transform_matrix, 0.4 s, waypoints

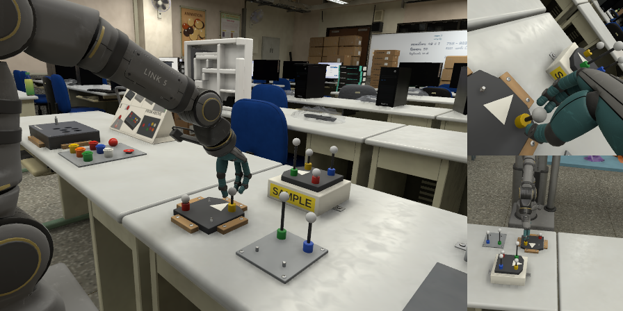R 479 30 65, -2 0 -100, 100 8 -2, 27, tips 12 20 104, 18 59 105, 3 59 105. Base. Camera 34 -434 326, 67 69 -28, 72 -69 2
matrix: -0.075 0.997 -0.016 0.479 0.997 0.075 -0.003 0.030 -0.001 -0.016 -1.000 0.065; gripper: 0.027; thumb: 0.012 0.020 0.104; index: 0.018 0.059 0.105; middle: 0.003 0.059 0.105
base: 0.000 0.000 0.000

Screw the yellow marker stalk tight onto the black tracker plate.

matrix: -0.750 0.662 -0.003 0.480 0.662 0.750 -0.001 0.029 0.002 -0.003 -1.000 0.067; thumb: 0.012 0.019 0.104; index: 0.018 0.058 0.105; middle: 0.003 0.060 0.105
